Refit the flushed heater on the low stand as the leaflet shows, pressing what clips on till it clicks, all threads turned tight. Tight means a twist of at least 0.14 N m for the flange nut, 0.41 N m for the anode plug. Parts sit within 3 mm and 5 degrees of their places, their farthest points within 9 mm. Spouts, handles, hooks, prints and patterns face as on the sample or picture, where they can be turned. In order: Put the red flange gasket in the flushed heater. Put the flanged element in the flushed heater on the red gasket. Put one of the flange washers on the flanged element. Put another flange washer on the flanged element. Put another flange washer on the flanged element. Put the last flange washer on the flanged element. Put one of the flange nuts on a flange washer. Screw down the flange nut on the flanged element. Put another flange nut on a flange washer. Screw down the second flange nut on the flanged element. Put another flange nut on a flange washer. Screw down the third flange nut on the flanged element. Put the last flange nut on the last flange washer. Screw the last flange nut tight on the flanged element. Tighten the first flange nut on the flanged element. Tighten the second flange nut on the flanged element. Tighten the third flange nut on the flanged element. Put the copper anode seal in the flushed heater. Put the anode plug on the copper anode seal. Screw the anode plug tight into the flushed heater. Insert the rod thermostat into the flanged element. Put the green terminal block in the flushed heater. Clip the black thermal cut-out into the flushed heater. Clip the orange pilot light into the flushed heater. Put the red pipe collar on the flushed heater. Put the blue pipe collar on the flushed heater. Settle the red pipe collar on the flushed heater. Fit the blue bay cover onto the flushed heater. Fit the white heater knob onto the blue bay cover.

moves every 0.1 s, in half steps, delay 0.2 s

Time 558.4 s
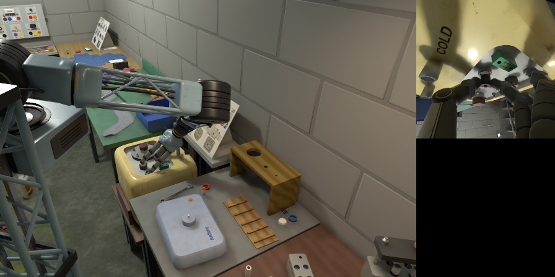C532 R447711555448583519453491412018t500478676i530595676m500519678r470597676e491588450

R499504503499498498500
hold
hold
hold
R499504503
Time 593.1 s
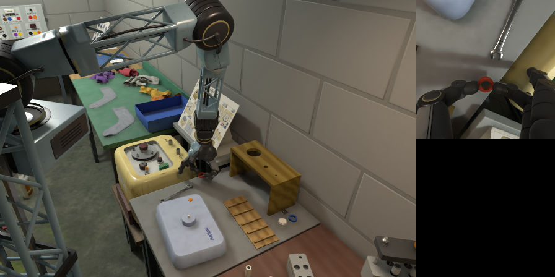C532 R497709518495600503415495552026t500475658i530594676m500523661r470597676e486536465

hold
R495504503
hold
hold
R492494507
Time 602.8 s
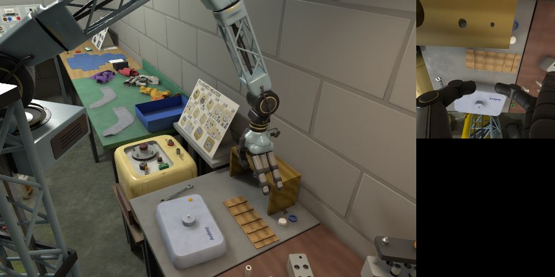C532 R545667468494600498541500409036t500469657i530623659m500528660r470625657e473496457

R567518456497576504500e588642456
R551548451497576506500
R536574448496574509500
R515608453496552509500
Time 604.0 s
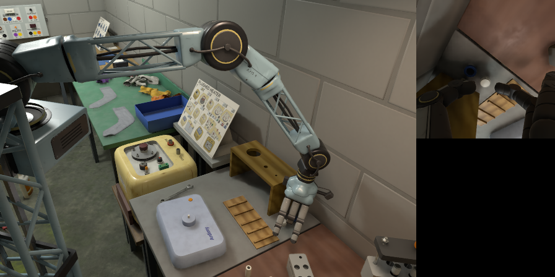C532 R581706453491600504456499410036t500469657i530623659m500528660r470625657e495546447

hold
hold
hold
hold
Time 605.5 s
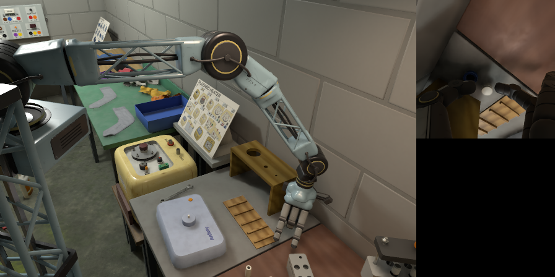C532 R583711454493600504457500410036t500469657i530623659m500528660r470625657e495552447

R380580456
R379574455
R380570452
R380570448t500499501
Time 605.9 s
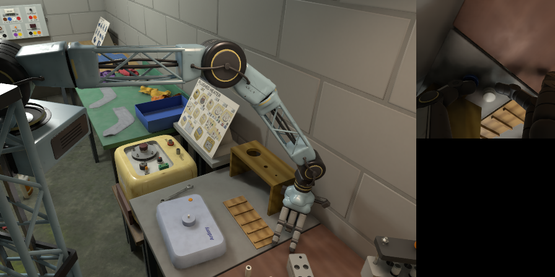C532 R582717455493600503457500410035t500470657i530623659m500528660r470625657e495558448

R380566443
R378568440t500499502
R377568435
R376570433492506523500
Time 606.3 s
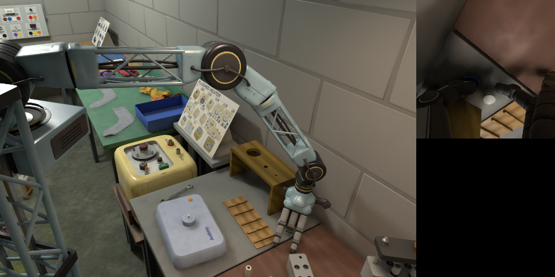C532 R583717454494600504457501410035t500470656i530623659m500528660r470625657e496559447

R376570432t500498502
R374572433t500498503
R370572434
R368574438
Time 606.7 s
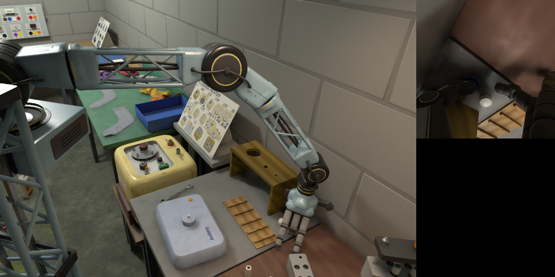C532 R585717451494600504457501410035t500470657i530623659m500528660r470625657e496560445

hold
hold
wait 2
Rt500498502
hold
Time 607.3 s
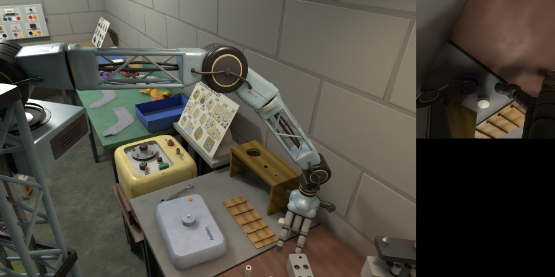C532 R586717450494600504457501410035t500470658i530623659m500528660r470625657e496560444

hold
R364566447
R366556451t500497502
R372548459488506520500
R382544469485504518500t500500499
R386552471482504517500t500501499
R384562468483506519500
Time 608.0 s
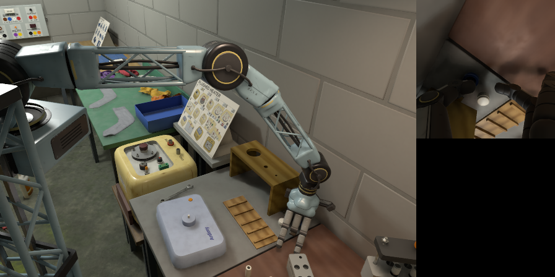C532 R585715450494600503457500410037t500468659i530623659m500528660r470625657e496557445

R383566457484506520500t500501499
R380566452486506519500
R378566444
hold
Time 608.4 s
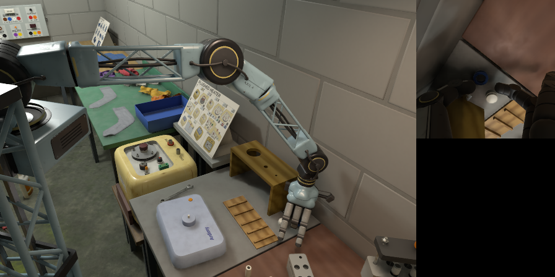C532 R587713456496600497457496410036t500468659i530623659m500528660r470625657e494558453

hold
R374570433
hold
hold
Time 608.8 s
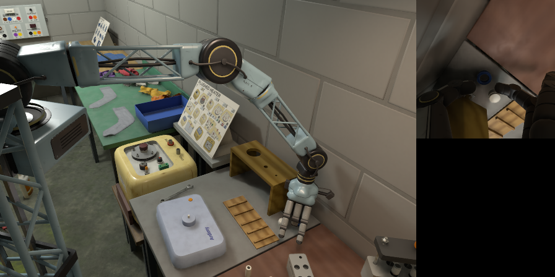C532 R588712457497600495457495410036t500469658i530623659m500528660r470625657e493559454

R374570433
R375570430
hold
hold
hold
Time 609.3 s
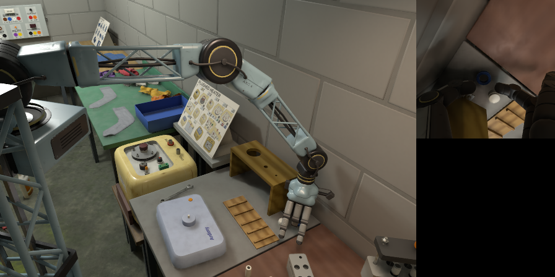C532 R588712457497600495457495410036t500469658i530623659m500528660r470625657e493559454

R372580433
R372590433
R370598430492506523500
R369596428
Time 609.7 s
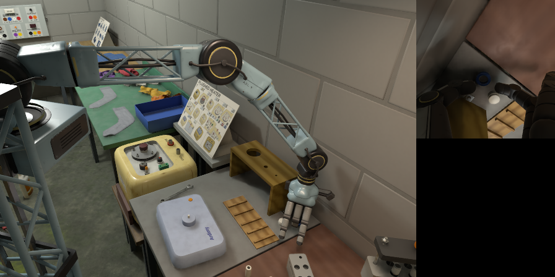C532 R588714456497600495457495410036t500469658i530623659m500528660r470625657e493559454

R365592426490506524500
R364588427
R359586427
hold
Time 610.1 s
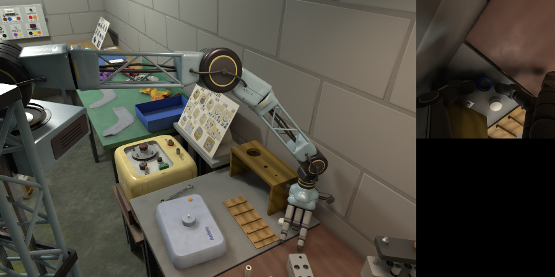C532 R589717456497600496459495409036t500469658i530623659m500528660r470625657e494564453

hold
Rt500504500i500502498m500497500
Rt500507500m500495500
Rt500510500
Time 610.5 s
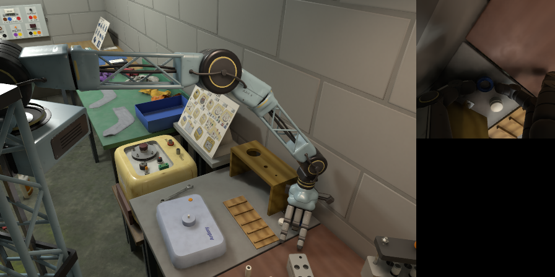C532 R589718457497600496459495409036t500469658i530623659m500528660r470625657e494565453

Rt500504500m500496501
Rt500498499m500498499
Rt500498498i500500499m500494497r500495504
Rt500499498i500497503r500493506
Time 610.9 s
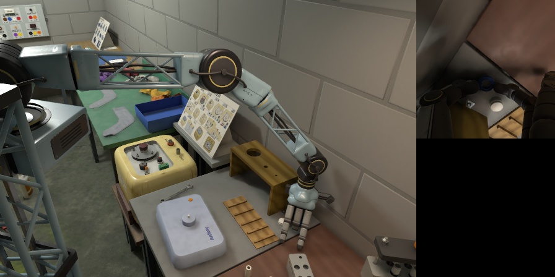C532 R589717457498600496459495409027t500475659i530622659m500525661r470625657e494565453

Rt500502499i500496504m500495499r500493506
Rt500503499i500497503r500492506
Rt500504499i500495504r500492506
Rt500505499i500494504m500494498r500492506
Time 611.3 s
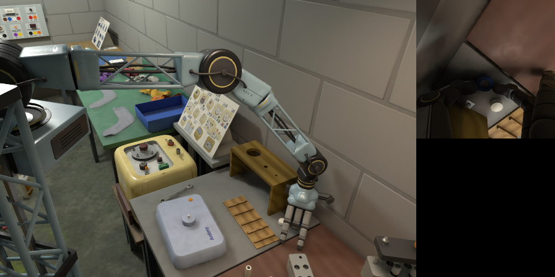C532 R589718457498600496459495409027t500472657i530618663m500523659r470618663e494565453

Ri500494504r500492505
Ri500495504r500492505
Ri500492505r500493504
Rr500492504
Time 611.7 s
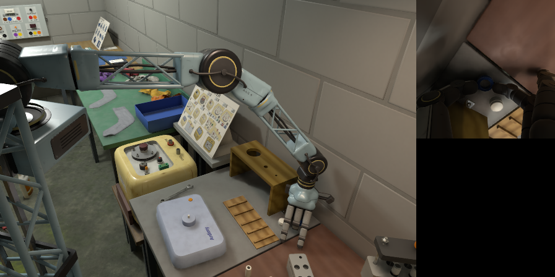C532 R589718457498600496459495409027t500473658i530611668m500523660r470608670e493565453

R359582422i500496503r500493504
R360578424i500496502r500493504
R361572426m500493497r500493504
R362566428i500502499r500494503
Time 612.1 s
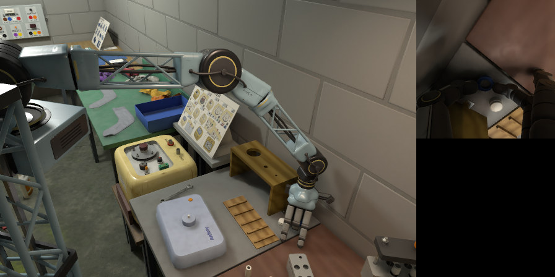C532 R589718457498600495459495409027t500473658i530606671m500523660r470603672e493565453

R366560430492508523500
R367556429
R369554428r500497501
R368556426
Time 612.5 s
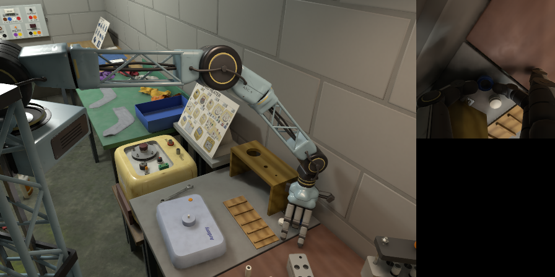C532 R589715457497600495458495409027t500473658i530604673m500523660r470597675e493563454

R368562426
hold
hold
R368574431491506521500
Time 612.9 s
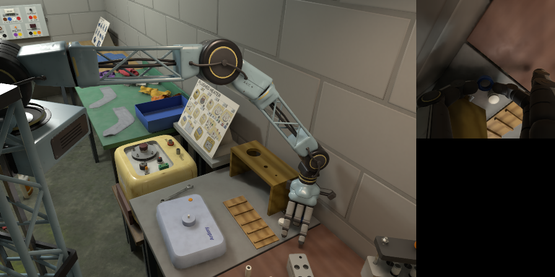C532 R589712456497600496458495409027t500473658i530606672m500523660r470594676e493559454

hold
hold
hold
hold
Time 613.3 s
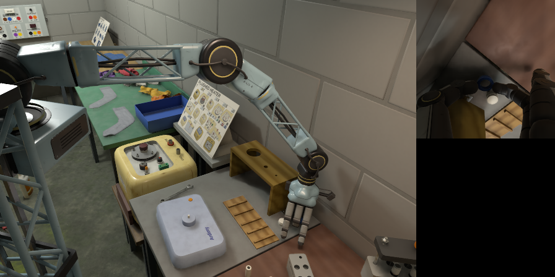C532 R588712455498600495459495409027t500473658i530606672m500523660r470594676e493559454

hold
R376568436492508523500
hold
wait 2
R373556435
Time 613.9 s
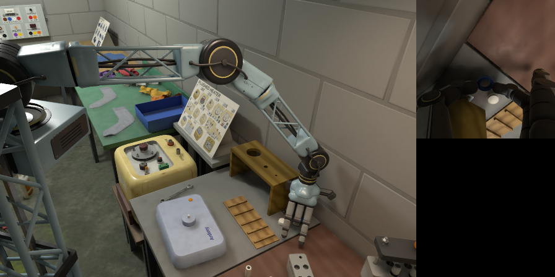C532 R589712456498600496459495409027t500473658i530606671m500523660r470594676e494559453

R377534438e511600446
R381504442493506520500e516570450
R379484446e514548456
R384458459493506520500
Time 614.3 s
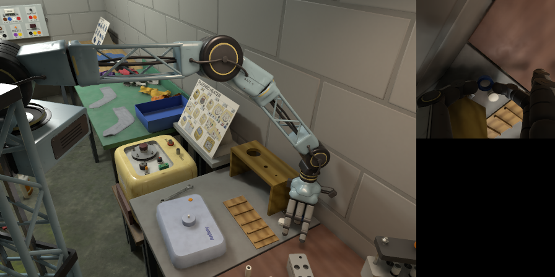C532 R589708456498600496459495409027t500473658i530606671m500523660r470594676e493555453

R388442470494506517500
R384438480493504516500
R380438489493502516500
R378448503494488515500
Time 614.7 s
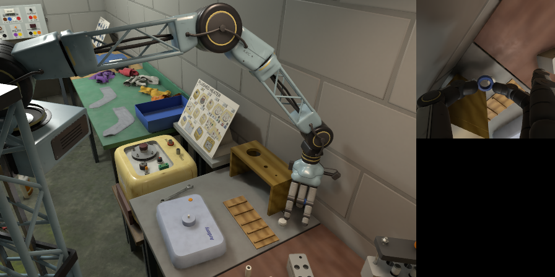C532 R588688458499600497458497409027t500473658i530606671m500523660r470594676e490535455

R378462510494472515500
R382478517496452514500
R391488521495436512500
R396500527497428511500
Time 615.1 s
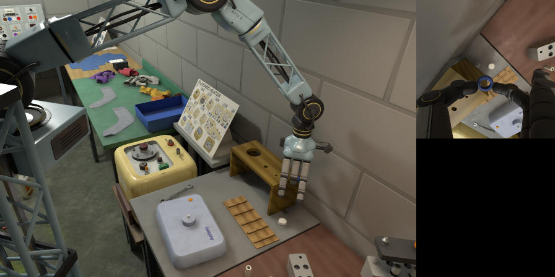C532 R579668464501600496468497405027t500473658i530606671m500523660r470594676e482514460

R402506533498426508500e537544468
R408508537498426505500e541546466
R415508540497426504500e541548471
R419508544497426504500
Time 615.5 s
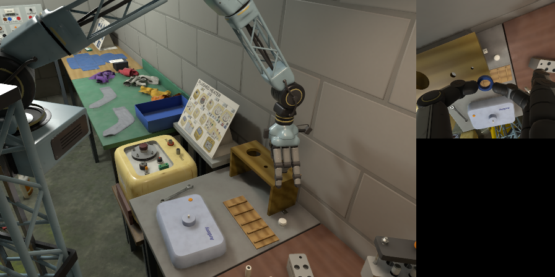C532 R565663472502600496518496402027t500473658i530606671m500523660r470594676e476502460

R427504545499426503500
R428504544501426502500
R429504546501426502500
R432502551500426500500
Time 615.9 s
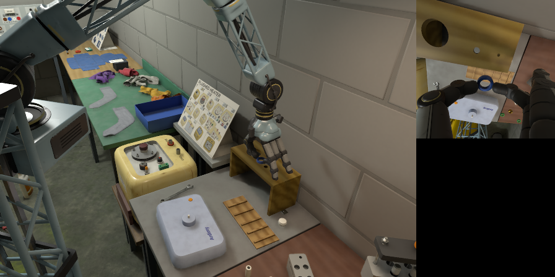C532 R551663481504600497566495425027t500473658i530606671m500523660r470594676e472496460

R434502555500426500500e549550461
R433504553498426501500e553554459
R435502552498426501500e555554458
R437502555500426500500e555554458
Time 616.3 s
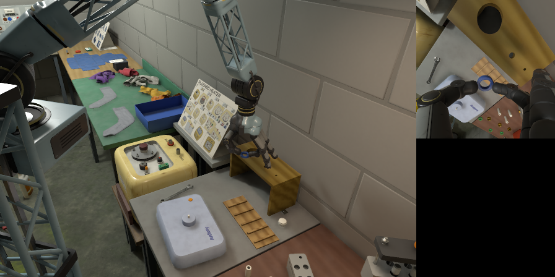C532 R537663490504600500595496471027t500473658i530606671m500523660r470594676e469492460

R435504556500426500500e558556456
R436506558500426500500e562558455
R436504558500426500500e563558454
R439504559500426500500e565562453
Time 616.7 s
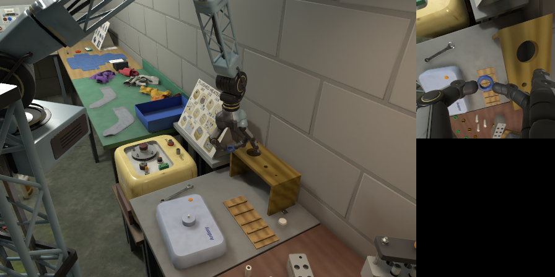C532 R524662500504600502597496524027t500473658i530606671m500523660r470594676e467490461

R437506560500426500500e567564452
R440506561500426500500e570568450
R441506562500426500500e573570451
R443504563499426498500e573572451
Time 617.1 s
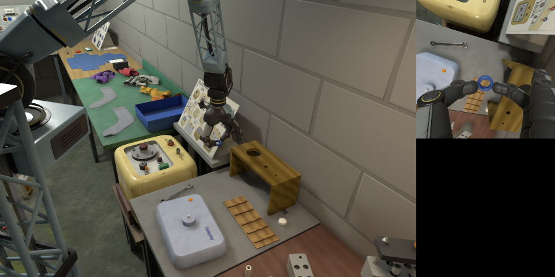C532 R512662511502600504571495571027t500473658i530606671m500523660r470594676e467490462

R443504563499426498500e575576450
R443506563500426500500
R444506565500426500500
R445504567500426500500
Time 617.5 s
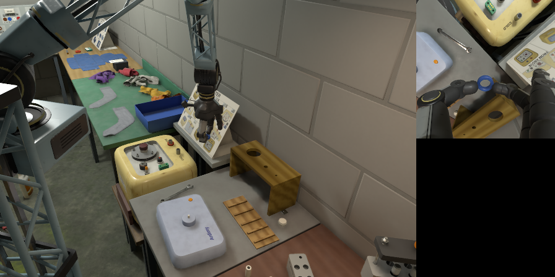C532 R501662523500600505524495597027t500473658i530606671m500523660r470594676e468493464

R444506568500426500500
R444506565500426500500e570588461
R446508564500426500500e568590465
R447510566502426499500e563590470
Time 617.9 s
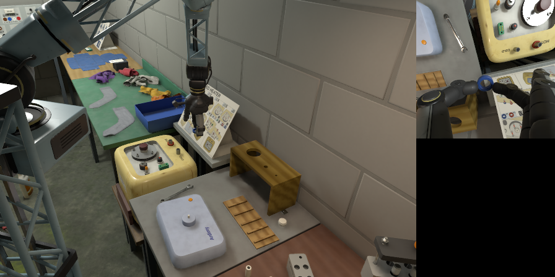C532 R491662536498600505470495595027t500473658i530606671m500523660r470594676e471499466

R444516565502426499500e560594476
R446522564500426500500e557598483
R449530560500426500500e552602487
R453542556502426499500e549604489
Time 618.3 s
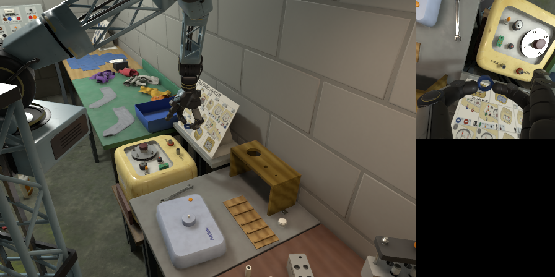C532 R480664549496600503425494566027t500473658i530606671m500523660r470594676e473509471

R456552552502426499500e547610490
R462560544501426497500e544610489
R467568536499424498500e542612486
R476572527500426500500e540610482
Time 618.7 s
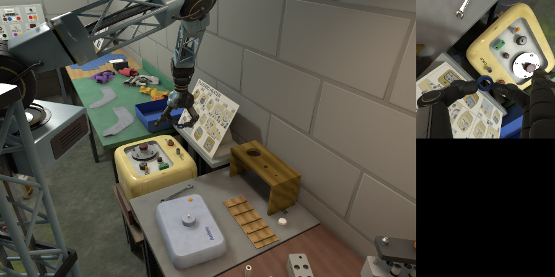C532 R471671560495600501402494518027t500473658i530606671m500523660r470594676e475522478

R481574520500432500500e539606476
R486572512502452499500
R489568509502474499500
R494554506502490499500
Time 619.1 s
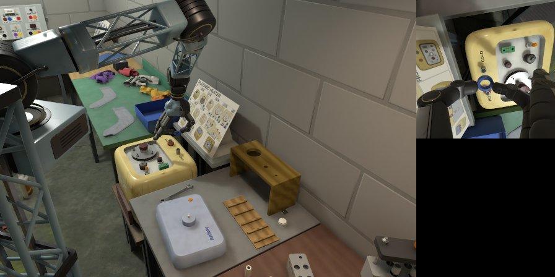C532 R467685565495600497406495466027t500473658i530606671m500523660r470594676e475539485

R495538503
R495520503500500500500
hold
hold
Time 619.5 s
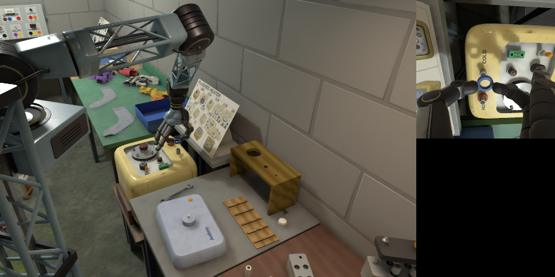C532 R466696566496600498411495454027t500473658i530606671m500523660r470594676e474548488

R496502502
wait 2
R495504503
R494506506
R494506506
hold
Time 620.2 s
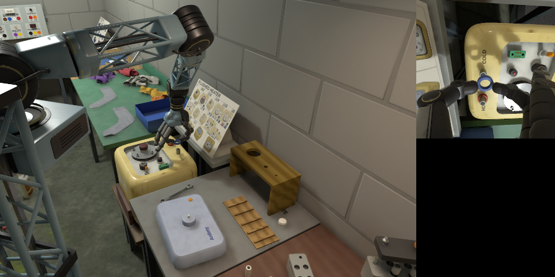C532 R466697566495600498411495454027t500473658i530606671m500523660r470594676e474548488

R495504503
hold
hold
R496508502499500498500
R498516501
